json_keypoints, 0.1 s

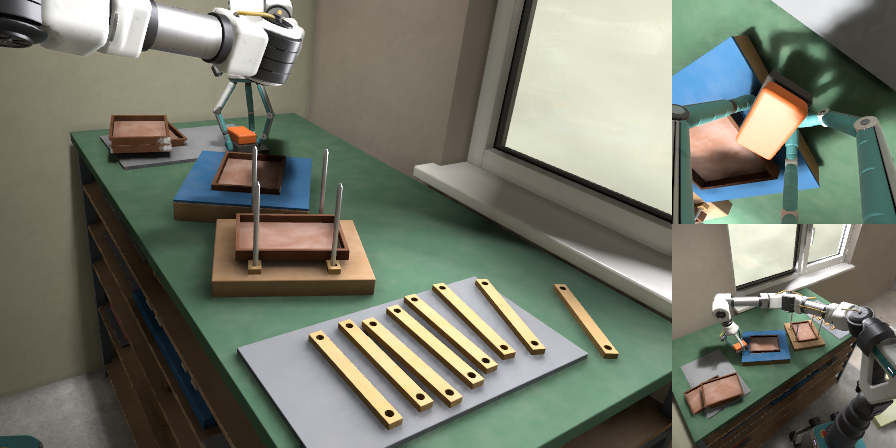R 542 -496 856, -22 -3 -97, 44 -90 -7, 36, tips 0 -42 199, 6 14 194, -5 14 194. Base. Camera -722 -490 1290, 88 -16 -44, -14 -99 8
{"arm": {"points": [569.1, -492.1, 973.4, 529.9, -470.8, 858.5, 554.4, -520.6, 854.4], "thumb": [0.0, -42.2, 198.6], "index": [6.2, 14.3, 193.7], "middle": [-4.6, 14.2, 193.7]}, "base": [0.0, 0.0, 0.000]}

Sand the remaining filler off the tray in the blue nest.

{"arm": {"points": [562.0, -468.0, 975.5, 526.0, -453.8, 860.1, 544.1, -490.5, 857.2], "thumb": [-1.0, -5.1, 189.6], "index": [5.3, -3.8, 190.0], "middle": [-4.3, -12.7, 188.5]}, "base": [-0.2, -0.1, 0.000]}
